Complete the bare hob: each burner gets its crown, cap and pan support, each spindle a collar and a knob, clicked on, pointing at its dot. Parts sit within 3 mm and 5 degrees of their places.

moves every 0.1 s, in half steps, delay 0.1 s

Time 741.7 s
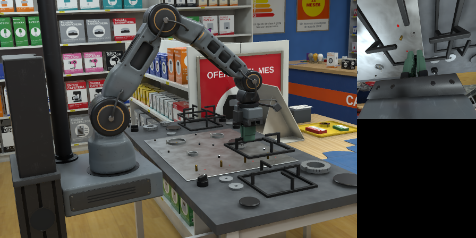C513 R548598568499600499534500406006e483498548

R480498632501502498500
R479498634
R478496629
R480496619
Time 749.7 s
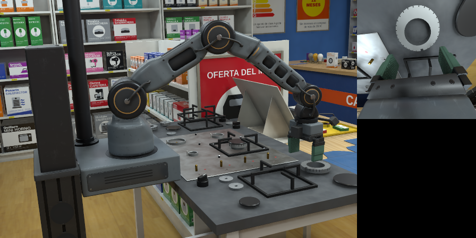C513 R593610550500600500541500409093e523512544

hold
R500500500500502500500
hold
hold
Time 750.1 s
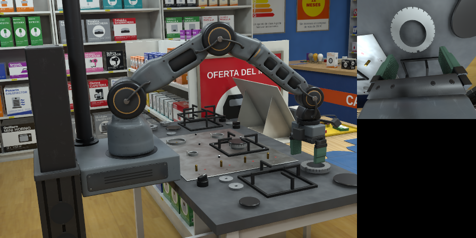C513 R593610549500600500541500409093e523513544

R499518502
R501538503
R509550506
R517546507
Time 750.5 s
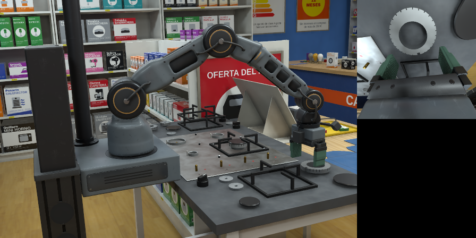C513 R593615549500600500541500409093e526517544

R524530510
R527512513
R529502514
R525502512
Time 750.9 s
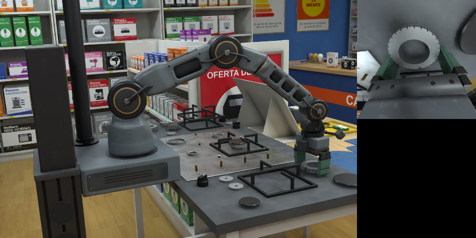C513 R598621551500600500541500409093e528523545

R515502506
R506500502
hold
R500500500500500500485
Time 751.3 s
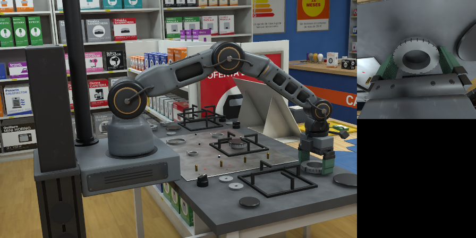C513 R601621552500600500541500409093e529527546

hold
hold
hold
hold
hold
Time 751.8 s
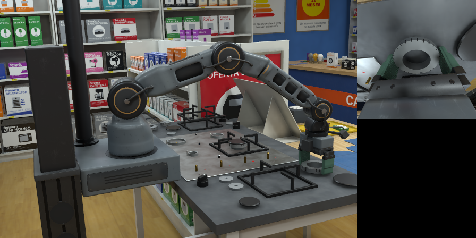C513 R601621552500600500541500409091e530527546

hold
hold
R500480500
R497456503
R480428518
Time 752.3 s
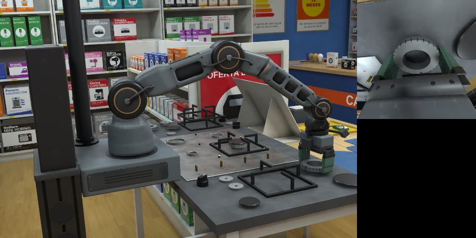C513 R601617553500600500541500409091e528524546

R461414534
R435430556
R414460575500502500500
R402486584499504502500
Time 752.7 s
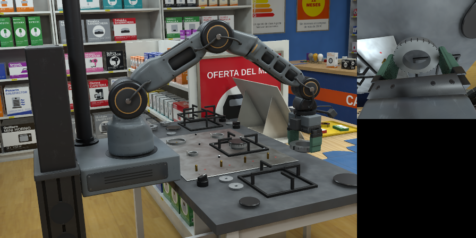C513 R591604561500600500541500409091e522511549

R401496585499504502500
R401502585500504500500
R401502585500504500500
R399500587502504501500
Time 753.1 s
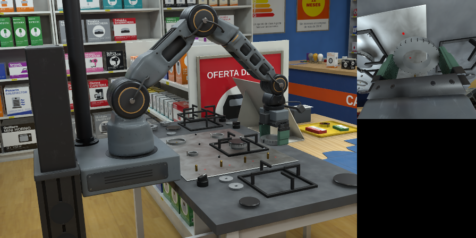C513 R570603579501600499537499407091e511499557

R399500587501506503500
R399502585499506502500
R401502585500506500500
R399500585502506501500
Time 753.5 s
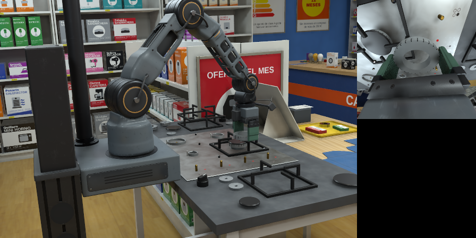C513 R547604599501600499533499406091e498492567

R399500587502506501500
R399502587
R400502587500504500500
R399500585500506500500
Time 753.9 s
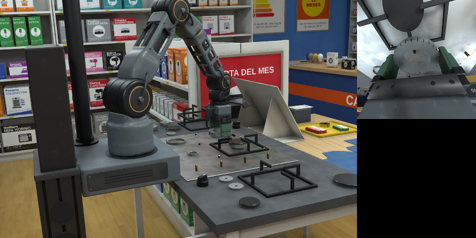C513 R528604614501600500530499405091e490491573

R399500587
R399502587501504503500
R401502585501504503500
R402500584502504501500
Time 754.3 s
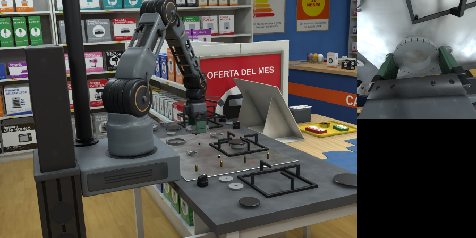C513 R507604632500600499527499404091e481491581

R406500579
R428502562500502500500
R452500543
R477500521
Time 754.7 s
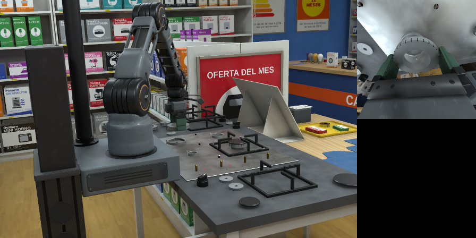C513 R490605646501600499525499403091e472494589

hold
R499500502
hold
R500500500
R501512498
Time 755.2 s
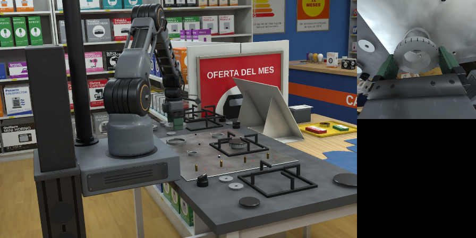C513 R488605648500600500525500403091e471495590

R503526499
R503542499500502500500
R503548499502502501500
R501544498
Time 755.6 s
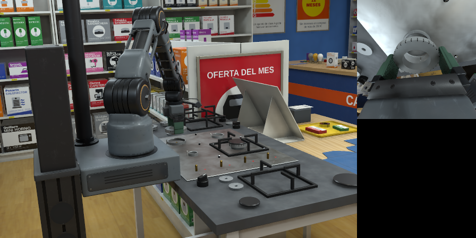C513 R489610648500600500524500403091e472498593

R500532500
R500524500
R500520500
R500510500
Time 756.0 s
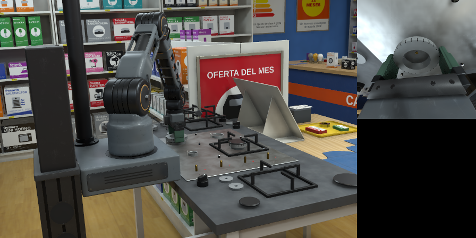C513 R489618647500600500524500403091e473503597

hold
hold
R500500500
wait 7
R500500500500500500510
hold
hold
hold
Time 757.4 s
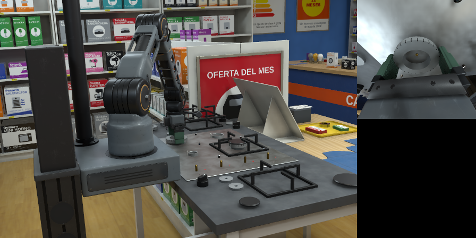C513 R489619648500600500524500403091e473503597

hold
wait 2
R501482498
R504462495
R520442476
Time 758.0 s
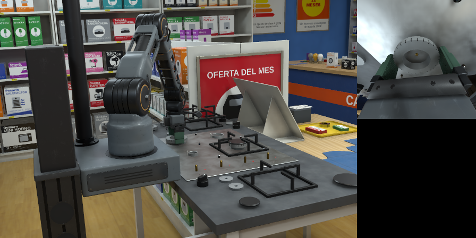C513 R489618648500600500524500403094e473502597

R542434454
R568452432
R583478417
R588496408
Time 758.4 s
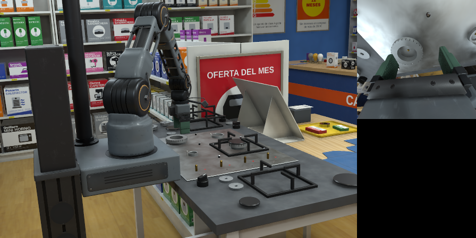C513 R497606639500600501524501403094e475493587

R589500406
R591502407
R591502407498502499500
R589502406
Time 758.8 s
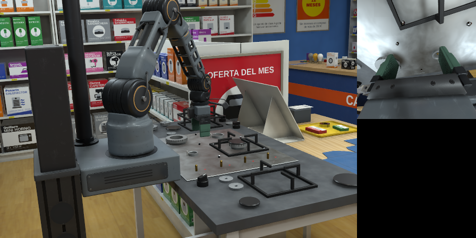C513 R515605620500600501524501403094e484490577

R589502406
R592504405
R592504405
R591502407498502499500
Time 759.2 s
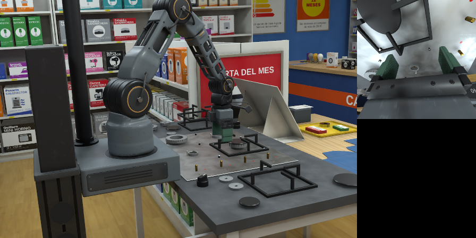C513 R534606601500600500523500403094e493490568

R591502407
R592502405
R590502405
R589504406500502500500
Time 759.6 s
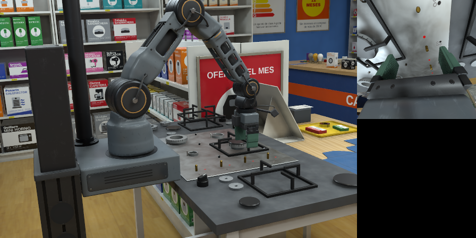C513 R553606581500600500522500402094e502492559

R591504407
R589502406
R589502406
R589502406
